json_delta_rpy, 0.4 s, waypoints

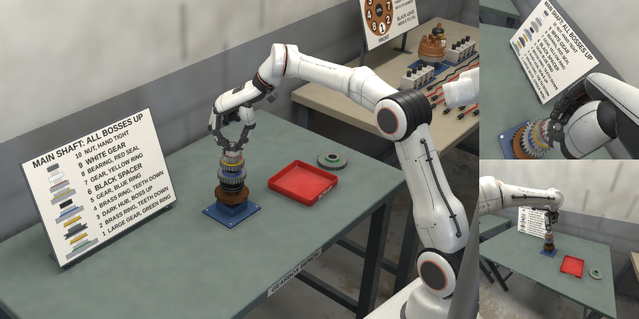R 756 50 246, -1 0 -100, 77 64 0, 22, tips 23 45 176, 34 87 177, 8 89 177, -14 61 79, -31 59 72. Base. Camera -439 1083 1202, 63 -56 -54, -66 -75 1

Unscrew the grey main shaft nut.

{"arm": {"position": {"x": 2.9, "y": -2.2, "z": 0.6}, "rotation": {"roll": 0.0, "pitch": -0.2, "yaw": 0.0}, "grip": 0.19, "thumb": {"thumb_x": 0.4, "thumb_y": -2.6, "thumb_z": -0.3}, "index": {"index_x": 0.1, "index_y": 2.9, "index_z": 0.2}, "middle": {"middle_x": 0.0, "middle_y": 2.9, "middle_z": 0.2}, "ring": {"ring_x": -0.6, "ring_y": -0.2, "ring_z": 0.1}, "little": {"little_x": 0.8, "little_y": -0.5, "little_z": 0.0}}, "base": {"forward": 0.5, "left": -0.2, "turn_left": 0.0}}
